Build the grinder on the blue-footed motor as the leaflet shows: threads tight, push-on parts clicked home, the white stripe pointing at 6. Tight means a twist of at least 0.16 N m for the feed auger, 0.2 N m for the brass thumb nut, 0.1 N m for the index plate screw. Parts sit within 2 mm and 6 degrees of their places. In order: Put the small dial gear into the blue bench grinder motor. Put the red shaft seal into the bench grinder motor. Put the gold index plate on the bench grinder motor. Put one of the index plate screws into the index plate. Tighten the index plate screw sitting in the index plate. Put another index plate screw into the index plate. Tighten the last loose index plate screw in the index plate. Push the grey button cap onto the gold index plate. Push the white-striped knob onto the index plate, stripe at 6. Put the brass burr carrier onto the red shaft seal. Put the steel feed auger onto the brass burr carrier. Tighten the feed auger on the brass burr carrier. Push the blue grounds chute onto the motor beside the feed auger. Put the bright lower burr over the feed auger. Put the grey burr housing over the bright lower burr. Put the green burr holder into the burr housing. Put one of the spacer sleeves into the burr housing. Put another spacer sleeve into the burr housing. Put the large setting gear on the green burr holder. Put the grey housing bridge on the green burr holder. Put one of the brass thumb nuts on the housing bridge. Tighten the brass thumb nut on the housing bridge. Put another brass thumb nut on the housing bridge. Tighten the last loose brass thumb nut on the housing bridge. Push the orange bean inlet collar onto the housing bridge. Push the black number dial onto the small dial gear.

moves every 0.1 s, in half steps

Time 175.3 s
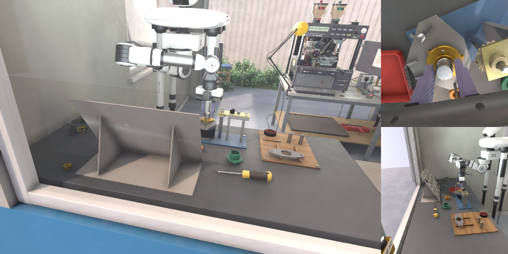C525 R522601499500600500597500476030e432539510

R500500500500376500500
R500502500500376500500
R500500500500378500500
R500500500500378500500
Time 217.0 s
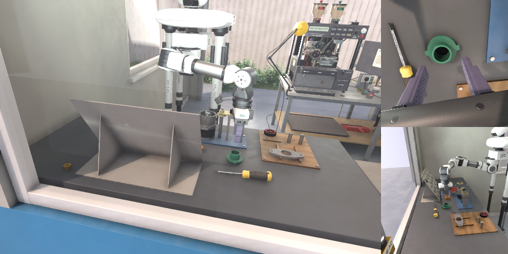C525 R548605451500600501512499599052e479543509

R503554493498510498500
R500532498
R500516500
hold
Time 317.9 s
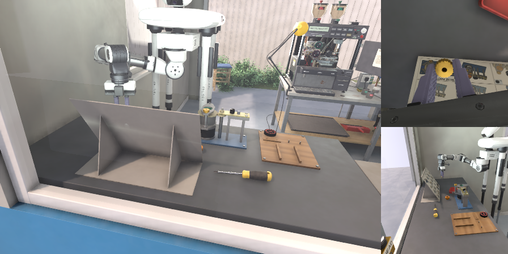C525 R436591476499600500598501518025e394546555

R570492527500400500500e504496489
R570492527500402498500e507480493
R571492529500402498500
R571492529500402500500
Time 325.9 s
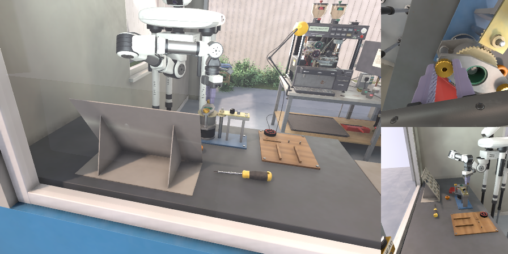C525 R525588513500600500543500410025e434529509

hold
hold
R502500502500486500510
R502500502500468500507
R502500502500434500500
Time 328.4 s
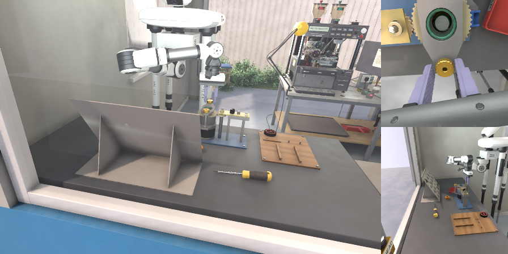C525 R525588513500600500400500495032e436544502

R500500500500378500500e498506498
R500500500500378500500e500500500
R500500500500378500477
R500500500498378500500
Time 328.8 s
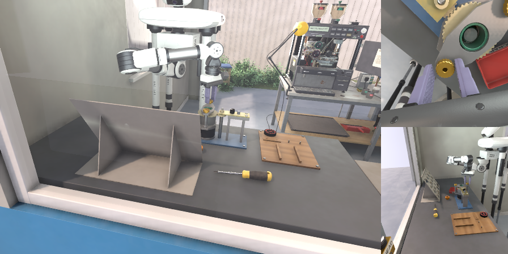C525 R525588513500600500439500421032e437546502

R500500500500384500500
R500500500500424500500
R500500500500470500500
hold
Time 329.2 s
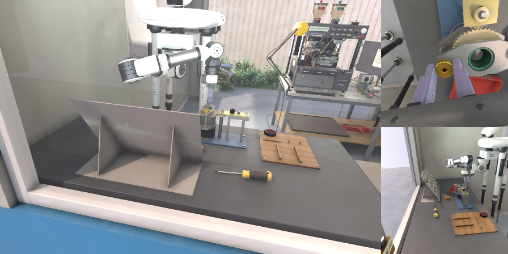C525 R525588513500600500489500401025e438553500

hold
hold
hold
R500500502500548500500e493474507
R500500502500598500500
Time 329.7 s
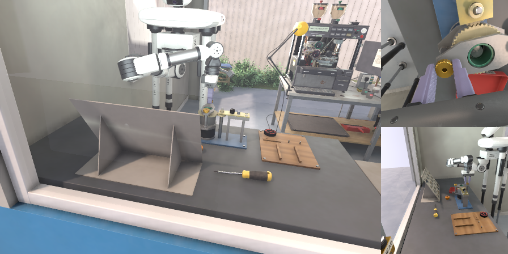C525 R525588513500600500469500405025e438551500

R500500502500622500500
R500500502500624500500
R500500502500624500500
R500500502500626500500e491436526
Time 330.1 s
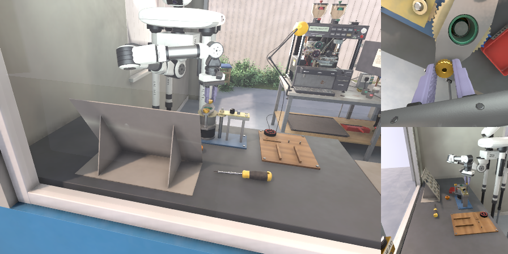C525 R525588513500600500412500453025e436540504

R500500502502626500500
R502500502502626500500e496472513
R502500502500624500500e500496500
R502500502500624500500e500500498
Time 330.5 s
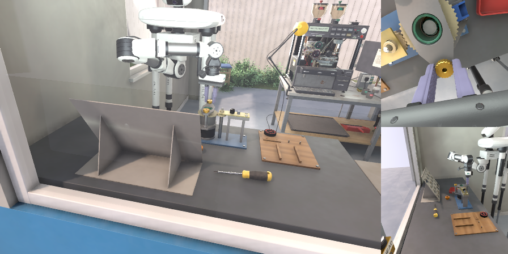C525 R525589513499600500412500548025e435533507

R502500502500624498500e500502500
R502500502500624498500e499494504
R502500502502624498500e500502500
R502500502502626498500e498498502
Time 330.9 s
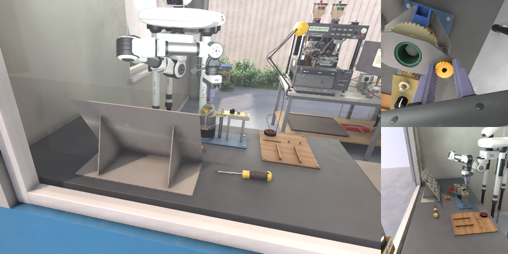C525 R525589513500600500481500598025e435532508

R502500502500626498500e500502500
R502500502500624500500e501512494
R502500502500624500500e500502498
R502500502500624498500e500500500
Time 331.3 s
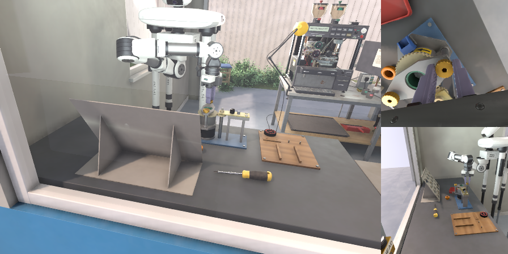C525 R525589513500600500563500577025e435533507

R502500502500624498500e500500500
R502500502502624500500e500498500
R502500502502624500500e500500500
R502500502500626498500e500502500
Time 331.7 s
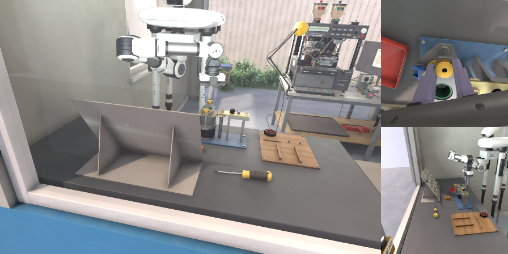C525 R525589513500600500600500501025e435532508

R502500502500626498500e500506498
R502500502502624498500e500496502
R502500502502624498500e498496502
R502500502502616498500e498482511
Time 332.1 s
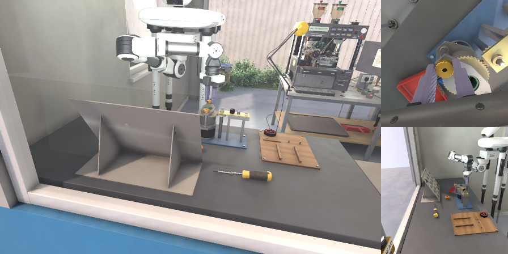C525 R525589513500600500565500424025e435531508

R502500502500576500500
hold
hold
R502500502500500498500
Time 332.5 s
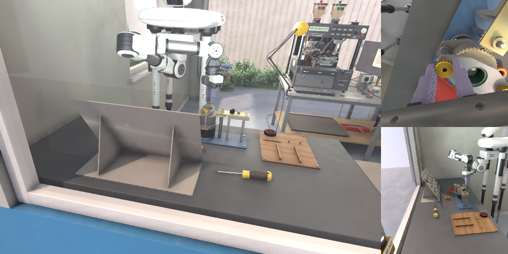C525 R525589513499600500545500411025e435528509

hold
hold
R500500500500500500500
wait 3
R502500502500486498510
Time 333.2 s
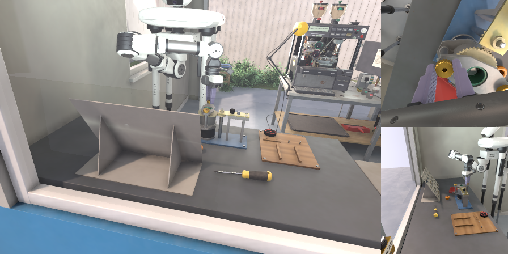C525 R525589513499600500545500411025e435528509

R502500502500468498507
R502500502502434500500
R500500502500400500500e503554475
R500500502500380500500
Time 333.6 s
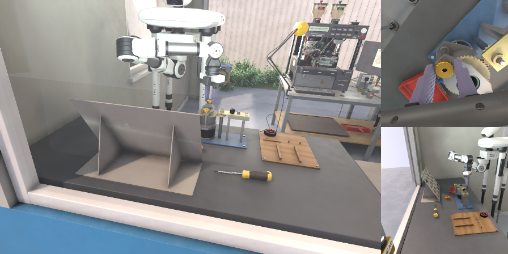C525 R525589513500600500578500437035e435534507

R500500500500378500500
R500500498500378500500e510560478
R500500500500378500500e504530489
R500500500500378500500e505514495
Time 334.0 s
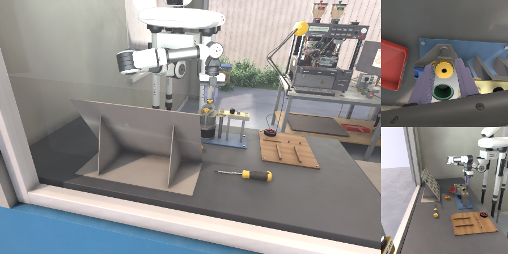C525 R525589513500600500598500518032e436545502

R500500500500378500500e500494502
R500500500500378500500e500506498
R500500500500378500500e498492502
R500500500500378500500e502504498
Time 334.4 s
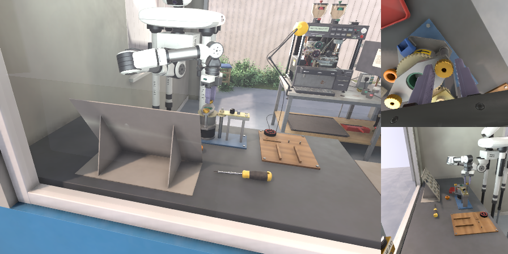C525 R525589513500600500550500587032e436545502

R500500500500378500500e502494502
R500500500500378500500e498500500
R500500500500378500500e500494502
R500500500500378498500e500504500
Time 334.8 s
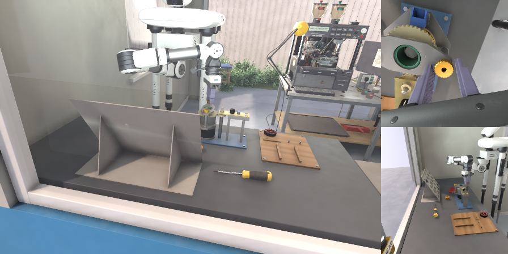C525 R525589513500600500467500594032e436544502

R500500500500378498500e500504500
R500500500500378500500e498494502
R500500500500378500500e502500500
R500500500500378500500e500498500
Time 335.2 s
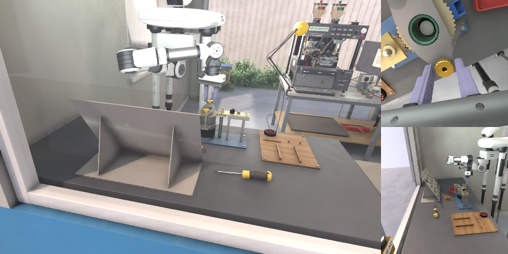C525 R525589513500600500407500537032e436544503

R500500500500378500500e501510496
R500500500498378500500e500498500
R500500500500378500500e504502499
R500500500500378500500e499488504
